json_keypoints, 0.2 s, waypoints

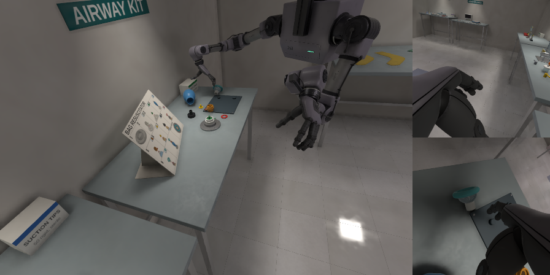R 386 -567 125, 42 -6 -90, -81 42 -41, 96, tips 15 -37 107, 29 132 105, 5 133 105, -19 133 101, -45 125 82. L 518 340 243, 64 -19 -74, -28 -96 0, 96, tips 15 12 123, 26 -105 124, 5 -106 125, -16 -106 122, -40 -102 103. Base. Camera 971 684 654, -32 -73 -60, -87 48 -12
{"right": {"points": [335.4, -560.3, 233.5, 433.2, -591.5, 148.5, 339.1, -542.7, 101.4], "thumb": [15.2, -37.1, 107.0], "index": [29.0, 132.4, 104.8], "middle": [5.0, 133.1, 105.5], "ring": [-19.0, 133.2, 101.4], "little": [-45.0, 125.0, 81.8]}, "left": {"points": [440.5, 362.3, 332.1, 501.6, 284.1, 243.1, 533.9, 395.5, 242.9], "thumb": [15.0, 12.0, 123.1], "index": [25.9, -105.4, 124.4], "middle": [5.0, -106.2, 125.3], "ring": [-16.1, -106.3, 121.7], "little": [-39.7, -102.0, 103.2]}, "base": [0.0, 0.0, 0.000]}

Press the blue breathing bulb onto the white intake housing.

{"right": {"points": [335.6, -559.4, 233.1, 433.6, -590.5, 148.3, 339.6, -541.7, 101.1], "thumb": [15.3, -37.6, 106.4], "index": [29.0, 132.6, 104.7], "middle": [5.0, 133.9, 105.3], "ring": [-18.7, 132.5, 102.1], "little": [-44.9, 125.1, 81.6]}, "left": {"points": [441.0, 363.3, 332.4, 502.1, 285.3, 243.3, 534.3, 396.7, 243.3]}, "base": [-15.4, -40.2, 0.048]}
